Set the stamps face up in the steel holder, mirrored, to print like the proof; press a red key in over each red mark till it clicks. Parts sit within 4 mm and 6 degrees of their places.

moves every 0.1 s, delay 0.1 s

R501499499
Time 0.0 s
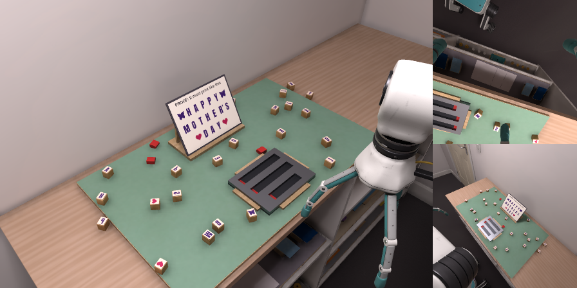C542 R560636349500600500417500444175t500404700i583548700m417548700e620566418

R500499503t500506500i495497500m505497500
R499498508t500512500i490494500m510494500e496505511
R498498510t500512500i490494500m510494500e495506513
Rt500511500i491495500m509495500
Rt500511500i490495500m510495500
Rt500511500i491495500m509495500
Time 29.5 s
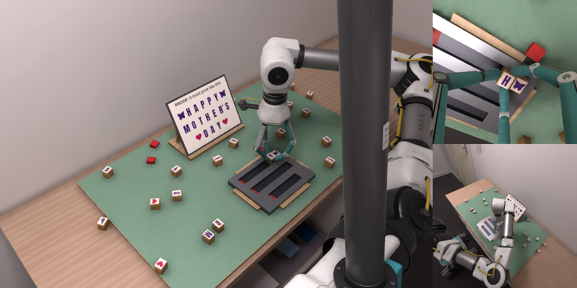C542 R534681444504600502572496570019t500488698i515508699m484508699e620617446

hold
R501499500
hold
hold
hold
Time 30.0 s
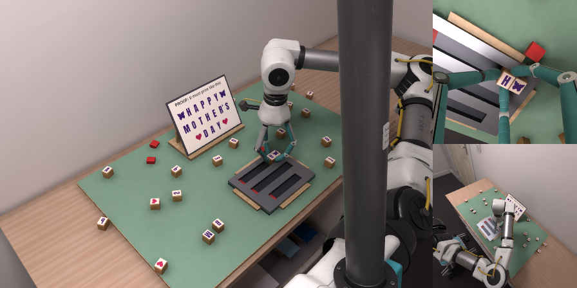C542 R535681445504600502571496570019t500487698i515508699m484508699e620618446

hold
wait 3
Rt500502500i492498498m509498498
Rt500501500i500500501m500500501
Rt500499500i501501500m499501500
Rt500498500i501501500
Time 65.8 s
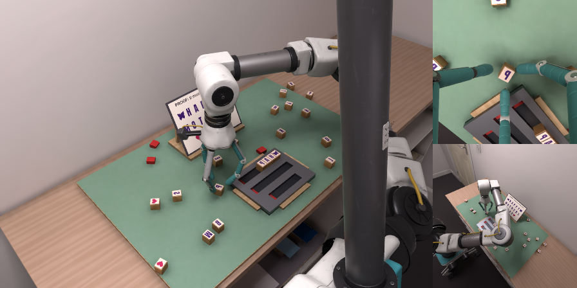C542 R497678416500600500541500591039t500474699i523513699m477513700e579607450

R501516499
R500511499
R500506498
hold
R500500498
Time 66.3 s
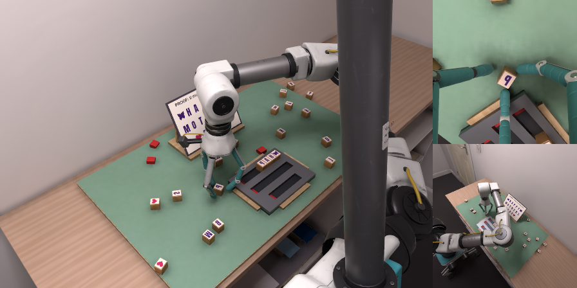C542 R497683416500600500541500591039t500474699i523513699m477513700e579610451

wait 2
Rt500505500i496498500m505497500
Rt500510500i491495500m510494500
Rt500501500i499500500m502499500
Rt500505499i493496498m507496498
Rt500507497i489494496m511494495
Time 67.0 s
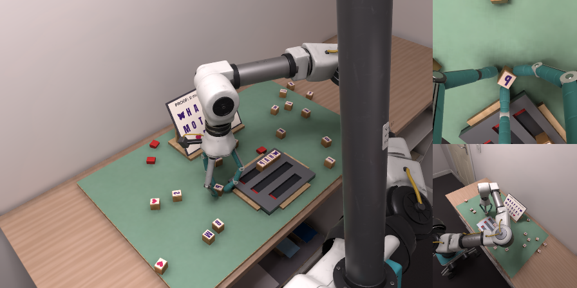C542 R497683416500600500541500591027t500481699i518510699m483509700e579610451

Rt500511497i486492496m514492495
Ri487494496
Rt500504499
R500497499i487495496m513496496
R500495499
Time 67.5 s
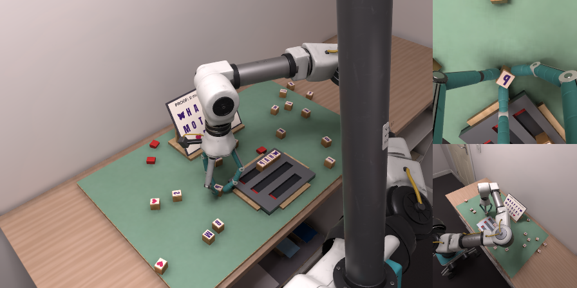C542 R497683416500600500541500591020t500486697i517507698m484506698e579610451

R500490499
R500485498
R504479501501501501500i487496496
R510473505501504500500
R523472514500510500500e532494498
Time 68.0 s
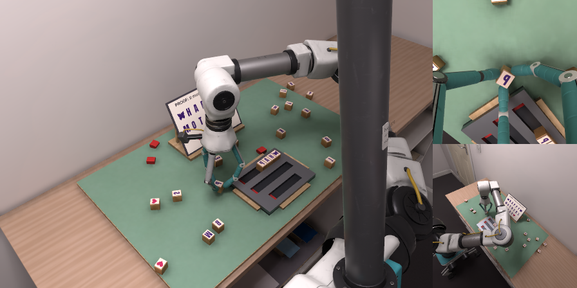C542 R498678416500600500541500591020t500486697i517507698m484506698e579608451

R538476524500516500500
R551485533500521500500
R558495538500524500500
R554504535500523500500
R544508528500519499500i486496496e551520496
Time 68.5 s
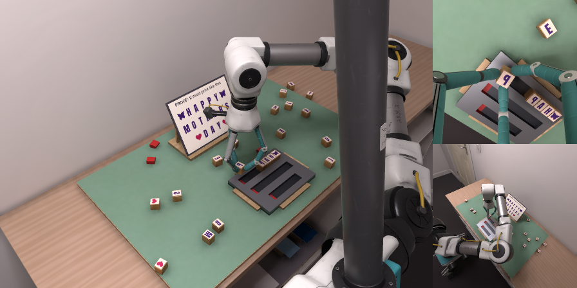C542 R514672427499600500561500579020t500486697i516507698m484506698e597609450

R529508518500513499500
R516505509m513497496
hold
hold
hold
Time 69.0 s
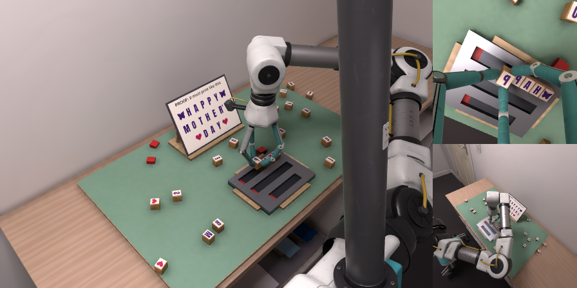C542 R523675434500600500572500569020t500486697i516507698m484507698e610614449

R500498498501500500500
hold
hold
R499503498501499501500
R499508498502499501500
R500512498
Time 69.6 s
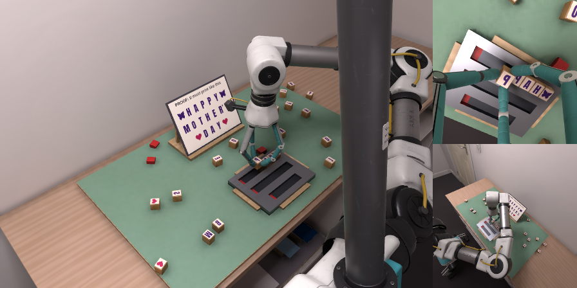C542 R524675434500600501572500569020t500486697i516507698m484507698e610614448

R500512498m514497496
R500511498
R500510498
R501508499
R501505500
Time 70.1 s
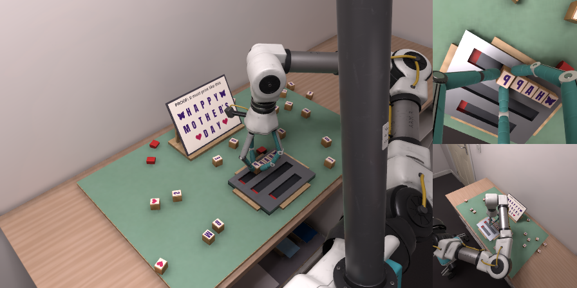C542 R523680434499600502571499570020t500486697i516507698m485507698e611616449

R501503500
R501501500
R501500500
hold
Ri485497495
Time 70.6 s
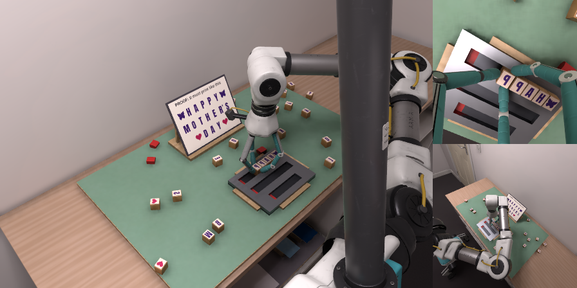C542 R524681434499600502571499570020t500486697i516507698m484507698e611617449

hold
hold
hold
Rt500502500i489497497m511498497
Rt500501500i496499499m504499499
Rt500499500i501500500m499500500
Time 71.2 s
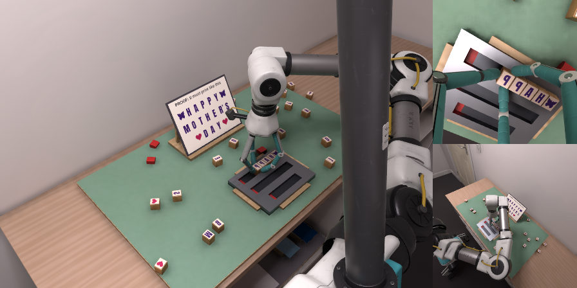C542 R524681434499600502571499570020t500486697i516508698m484507699e611617449

Rt500499500i501501500m499501500
Rt500498500i501501500m499501500
Rt500497500i502501500m498501500
Rt500494500i504503500m496503500
Rt500493501m496504500
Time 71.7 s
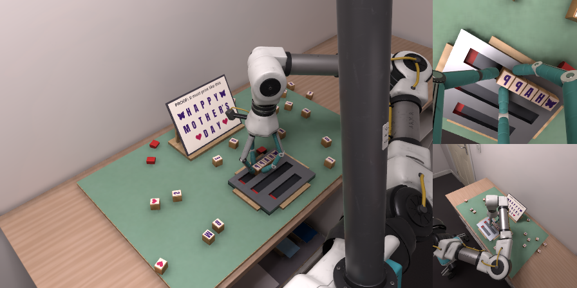C542 R524681434499600502571499570027t500483698i519509699m481508699e611617449

Rt500494501i503503500
Rt500496502m499502501
R500498499t500497501i501501501
R500495499
R500491499m500501500
R500486498
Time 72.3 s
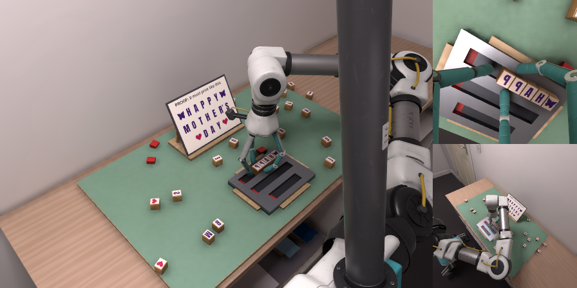C542 R524681434499600502571499570039t500474699i523513700m478512700e611617449

R501483499
R504483507500504500500
R509485517500509500500e512501496
R517489535500518500500e521505494
R526492551500526500500
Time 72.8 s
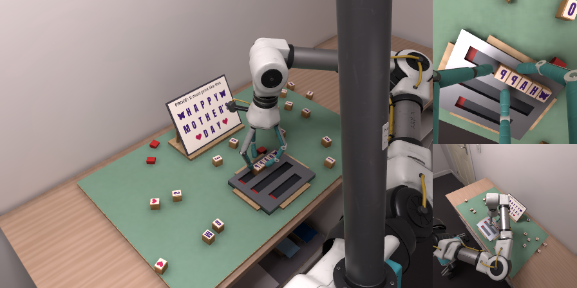C542 R525676436499600502574499568040t500474699i523513700m478513700e612616448

R532494564500532500500
R536497571500535500500
R537499574500537500500
R538499575500537499500e518511494
R538499575500538499500e514507495
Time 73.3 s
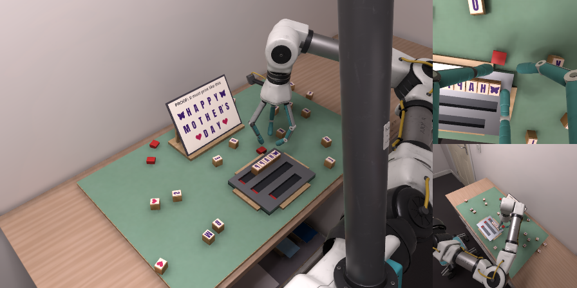C542 R536674460499600502594500534040t500474699i523513700m478513700e623621446

R538498575500537499500
R538499575500538500500
R537498575501537500500
R537499573501537500500
R535499569501535500500
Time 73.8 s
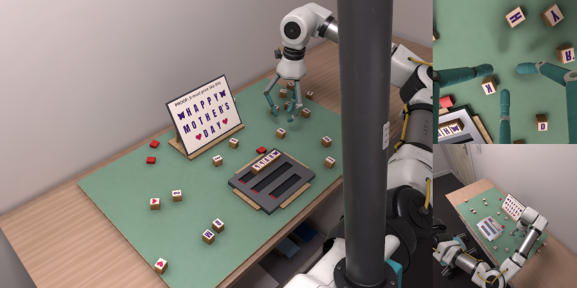C542 R551674489500600500599500483040t500474699i523513700m478513700e626623445

R530500557501529499500e484495506
R522500542501522499500e486495505
R513499525501513499500e490496503
hold
hold
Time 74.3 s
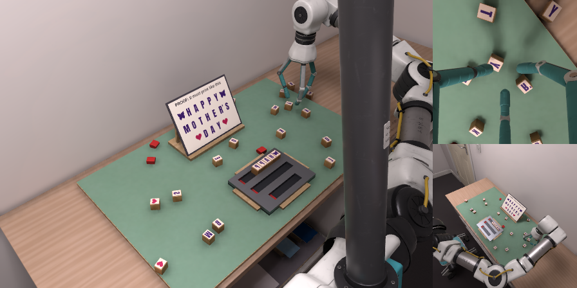C542 R562675511500600499586499449040t500474699i523513700m478513700e621622446

hold
R500498499501500500500
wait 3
R499498498
hold
hold
B500496500
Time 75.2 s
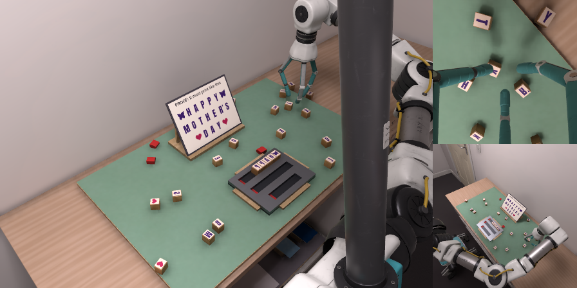C542 R563675512501600500585500447040t500474699i523513700m478513700e621622446

B500485501
B500470503
B500457504
B500452504
B500457504
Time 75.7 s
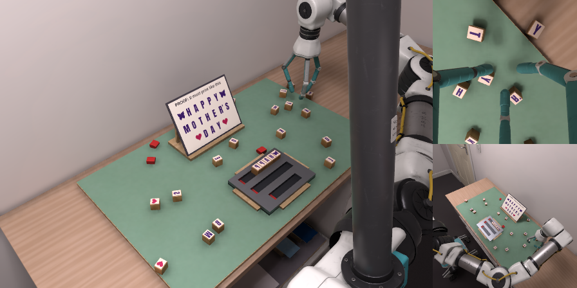C542 R568674519501600501585500448040t500474699i523513700m478513700e628622454

B500469503
B500486501
hold
hold
hold
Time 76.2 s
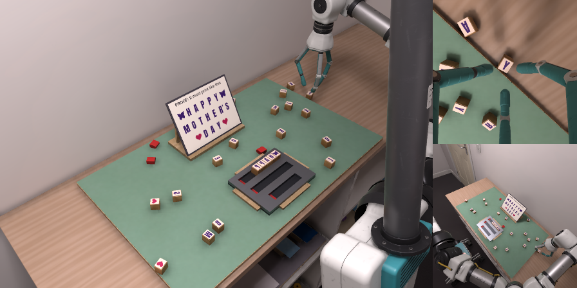C542 R578676530500600500585500448040t500474699i523513700m478513700e637621464

hold
hold
hold
hold
hold
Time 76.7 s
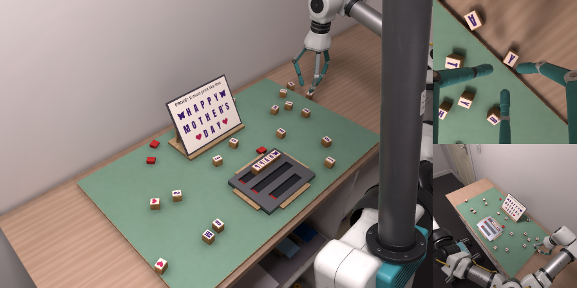C542 R577674529501600500586500448040t500474699i523513700m478513700e636622464

hold
hold
R500498498
hold
hold
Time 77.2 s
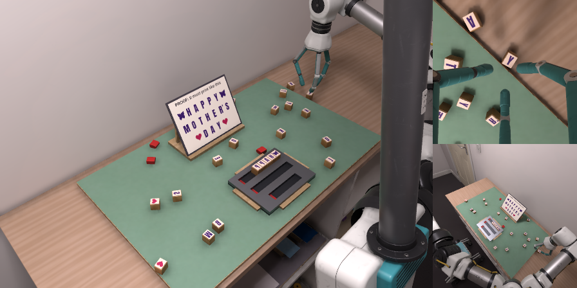C542 R577675529501600500586500448040t500474699i523513700m478513700e636622464

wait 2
R501504503498496498500
R502509508495492497500
R502514512493488495500
R503515512493487495500
R502511508495490496500
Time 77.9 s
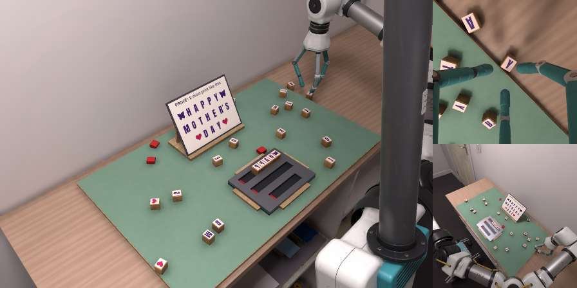C542 R578677531503600496589496454040t500474699i523513700m478513700e632621465

hold
hold
hold
hold
hold
hold
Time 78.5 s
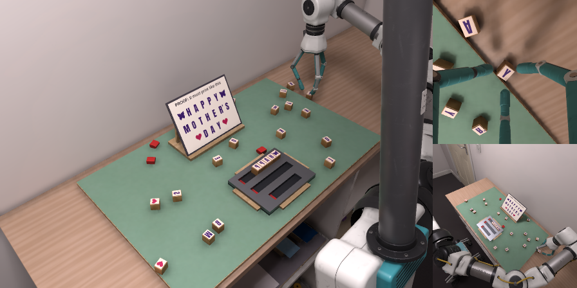C542 R579680533507599492592490462040t500474699i523513700m478513700e627621467

hold
R501498499
hold
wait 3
R499505498t500501500i497499499m502498499
R499512497500499500500t500506499i491496498m508495498
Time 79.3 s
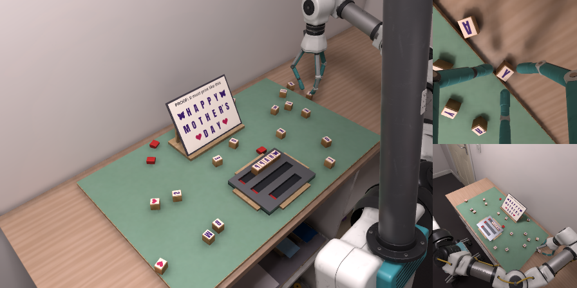C542 R579680533507599492592490462040t500474699i523513700m478513700e627621467

R499517497t500501500i498499500m501499500
R500516498t500505499i494497499m506497499
R500511498t500499501i503502501m497502501
hold
Ri503502501m497502501
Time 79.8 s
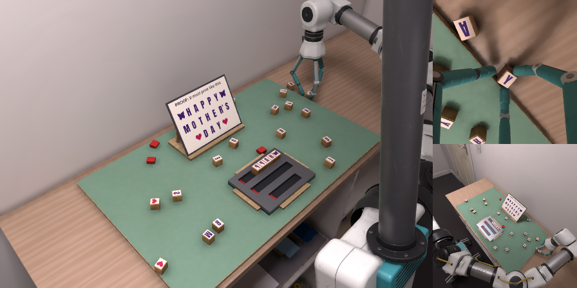C542 R578686533507599492592490463031t500478699i518511699m481511699e628623467

Rt500499500
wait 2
Rt500505500i495497500m504498500
hold
Rt500505500i495497500m504497500
Rt500501500i498499500m501500500
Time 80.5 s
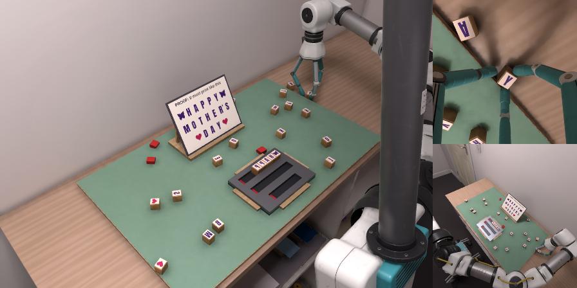C542 R579686533507599492592490463027t500481700i517510700m482510700e628624467

Rt500504498i493497497m506497498
Rt500508497i488494495m511494496
Rt500510497i485492495m514492495
Rt500507498i486494495
R500497498m514494495
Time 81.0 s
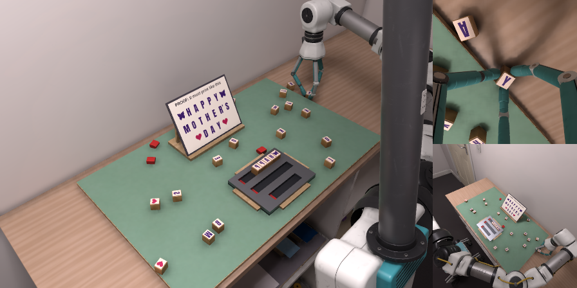C542 R578686533507599492592490463020t500487698i515507699m483508699e628624467

R500495498
R500490498m515494495
R500484498
R497475494501499500500
R493465486501496500500
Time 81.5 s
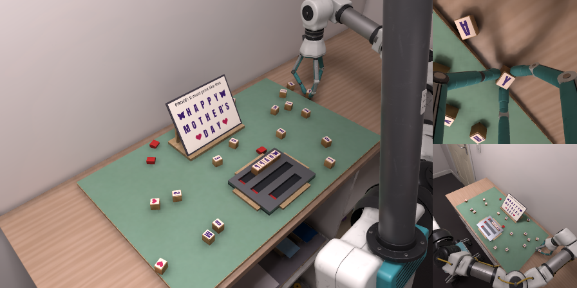C542 R579684533507599492592490463020t500487698i515507699m483508699e628623467

R484462470500491500500
R474466452500486500500
R466476437500481500500e511494494
R461486428500478500500e511496495
R458493423500476500500i485496495m514495495e506497497
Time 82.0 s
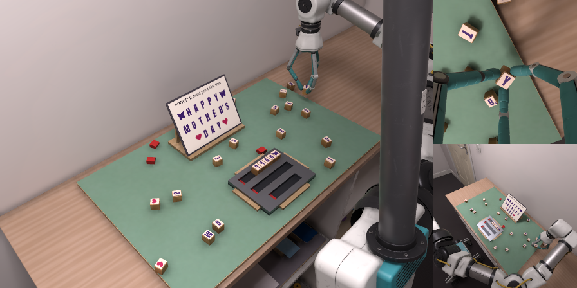C542 R570672519508600495597491477020t500487698i515507699m483508699e630619466

R457497420499475500500e499498500
R457498420499475500500e495497501
R457499420499475500500e487495503
R457499420499475500500e482493504
R457499420499475500500e477489504
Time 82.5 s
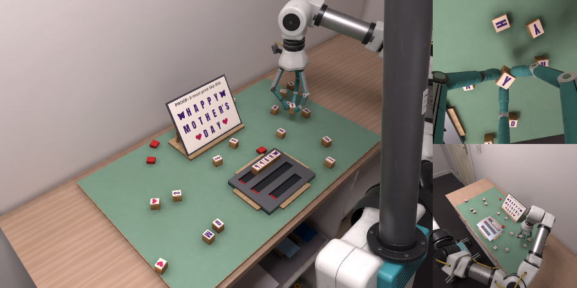C542 R554671490510599498599490510020t500487698i515507699m483508699e631617465

R457499420499476500500
R457498420499476500500
R457499420499476500500m515496495
R457499420499475501500e455485503
R458501421499476501500e451484501
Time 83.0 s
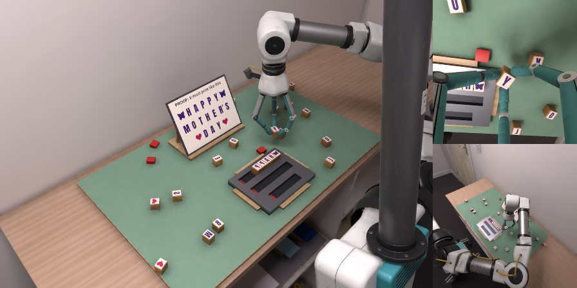C542 R537671460511599501590490542020t500487698i515507699m483508699e618612467

R459504422499476501500e445484498
R464508431499479500500e449488498
R471510445499483500500e457492497
R481509463499489500500
R490505479
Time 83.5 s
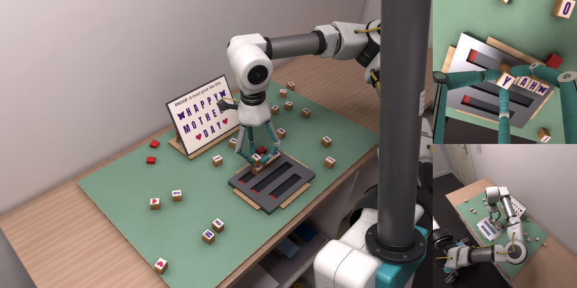C542 R522674433510599504575490566020t500487698i515507699m483508699e597605466

hold
R499500496499499501500
hold
hold
hold
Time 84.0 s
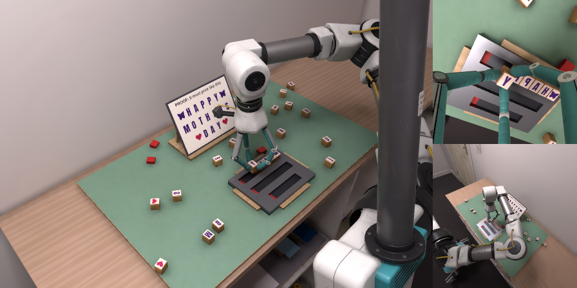C542 R520675430509600503572491569020t500487698i515507699m483508699e594605466

R500495498
R501491499
R507489505500503500500
R516490513501508499500
R531492527501516499500i484497495
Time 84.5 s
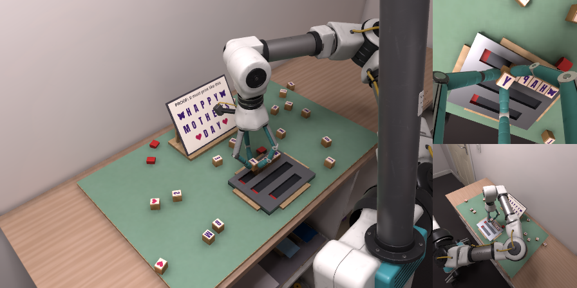C542 R521673431509600503573491568020t500487698i515507699m483508699e594604466

R545494539501523499500e556513503
R556496549501528499500e570520502
R562498554500531499500i485496495e575524498
R564505554500532498500t500504498e574528495
R562511553500531498500m516496495
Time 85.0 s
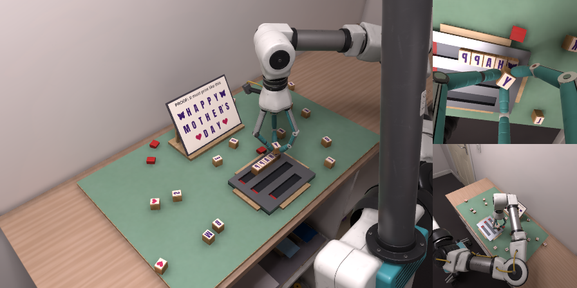C542 R540671447510599500591490541020t500488697i515508699m483509699e615609466

R551515543501525498500t500504499
R538518532501519498500
R522520518
R511520508501506499500
R504518502
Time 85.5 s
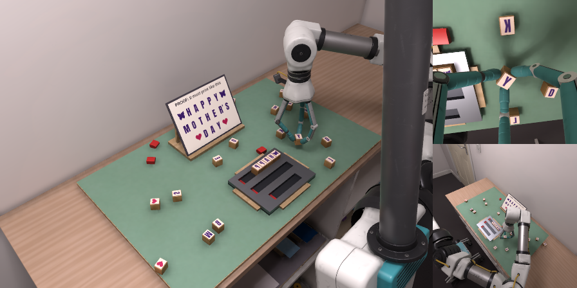C542 R556678462512599497598489513020t500487697i515508699m483509699e635619464

R501514499
R500509499
R500505498
R500502499
hold
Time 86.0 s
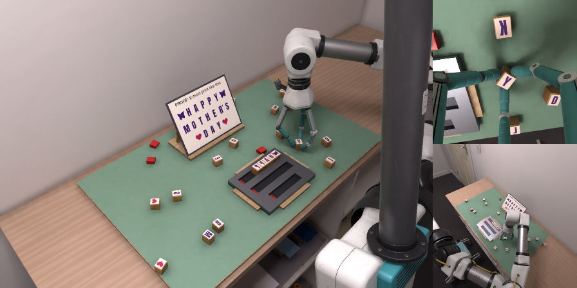C542 R557683462512599497599488512020t500487697i515508699m483509699e637622464

hold
hold
Rt500503499i488497496m512497497
Rt500501500i496499499m504499499
Rt500499500i501500500m499500500
Ri501501500m499501500
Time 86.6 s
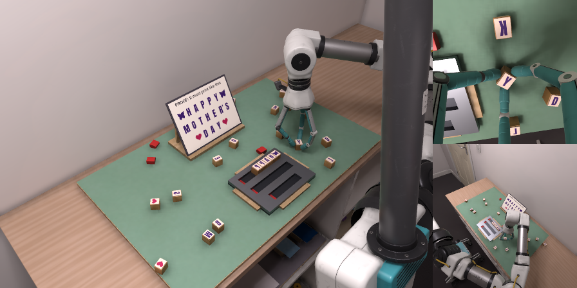C542 R557683462512599497599488512021t500487698i516508699m482509699e637622464

Rt500498500i501501500m499501500
Rt500497500i501501500m498501500
Rt500492501i504503500m496503500
Rt500491501i505503500m496503500
Rt500493501i504503500m498502500
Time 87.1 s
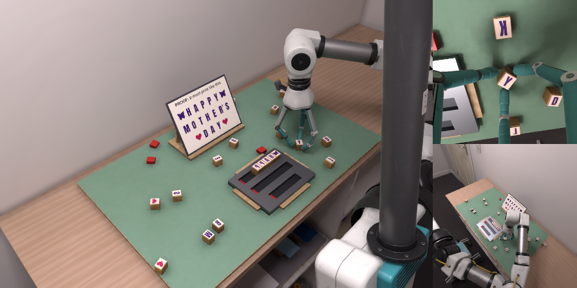C542 R557683462512599497599488512032t500480698i520511699m478512699e637622464

Rt500496501
Rt500498501
R500495498
R500491498t500499500
R499486498
R500483498500500501500
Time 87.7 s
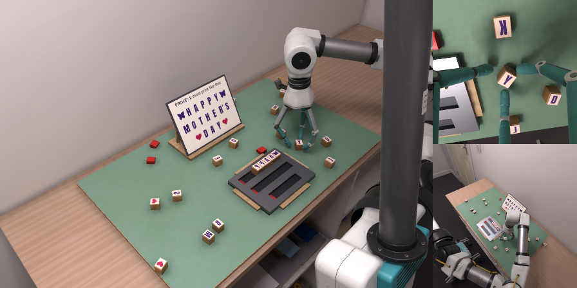C542 R557682462512599497599489512039t500474699i522513699m477513699e637622464

R501484498501501503500
R502487498502502506500
R502491498502504509500
R502494498503504510500
R502496498502503507500
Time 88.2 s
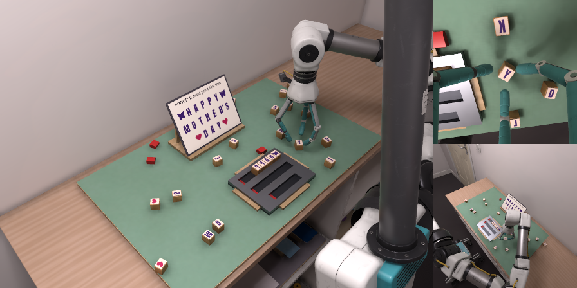C542 R557677462505600499599495509039t500474699i522513699m477513699e639622463

hold
hold
hold
hold
R500506498500501501500
R500513499500502501500
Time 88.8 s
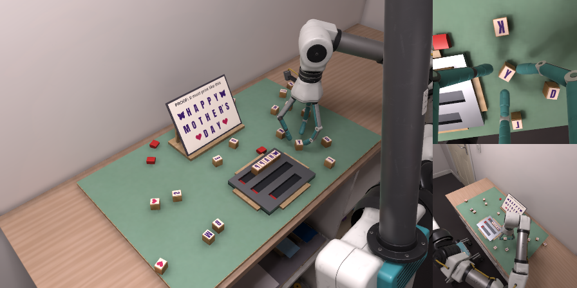C542 R557677462501600500600499507039t500474699i522513699m477513699e643624461

R501517499
R500516499
R500511498
hold
hold
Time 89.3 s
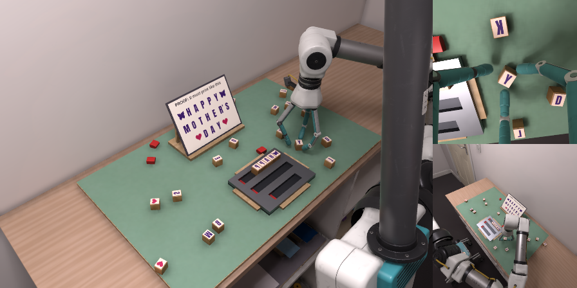C542 R557682462500600500600500506039t500474699i522513699m477513699e645626461

hold
hold
Rt500502500i498499500m502499500
Rt500508500i493496500m507496500
Rt500503500i499499500m502499500
Rt500505499i494497499m506497499
